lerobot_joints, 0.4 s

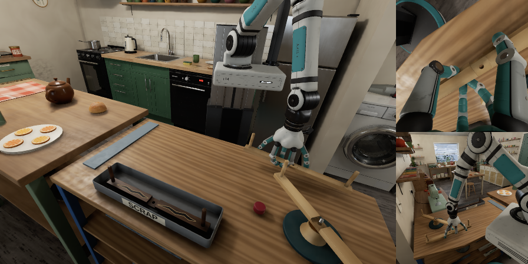R joints -26 39 120 0 21 49, 450 191 61, -1 -1 -100, 92 -39 0, 25, tips 0 -22 145, 89 -29 145, 9 17 145, -9 17 144, -89 -29 145. Torso joints 822. Camera 1040 -64 510, -85 -10 -52, -15 99 4
{"j1.pos": -26.1, "j2.pos": 39.3, "j3.pos": 119.8, "j4.pos": -0.4, "j5.pos": 21.2, "j6.pos": 49.2, "grip.pos": 16, "thumb_x.pos": 0.0, "thumb_y.pos": -22.3, "thumb_z.pos": 144.8, "index_x.pos": 89.2, "index_y.pos": -28.8, "index_z.pos": 144.9, "middle_x.pos": 9.4, "middle_y.pos": 17.0, "middle_z.pos": 144.5, "ring_x.pos": -9.2, "ring_y.pos": 17.1, "ring_z.pos": 144.4, "little_x.pos": -89.0, "little_y.pos": -29.3, "little_z.pos": 145.3, "t1.pos": 822.3}

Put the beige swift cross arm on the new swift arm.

{"j1.pos": -24.8, "j2.pos": 32.3, "j3.pos": 118.8, "j4.pos": 0.9, "j5.pos": 28.9, "j6.pos": 39.3, "grip.pos": 6, "thumb_x.pos": 0.0, "thumb_y.pos": 4.9, "thumb_z.pos": 126.7, "index_x.pos": 88.8, "index_y.pos": -28.7, "index_z.pos": 145.0, "middle_x.pos": 9.5, "middle_y.pos": -6.1, "middle_z.pos": 132.5, "ring_x.pos": -9.5, "ring_y.pos": -6.2, "ring_z.pos": 132.4, "little_x.pos": -88.7, "little_y.pos": -29.3, "little_z.pos": 145.5, "t1.pos": 822.4}
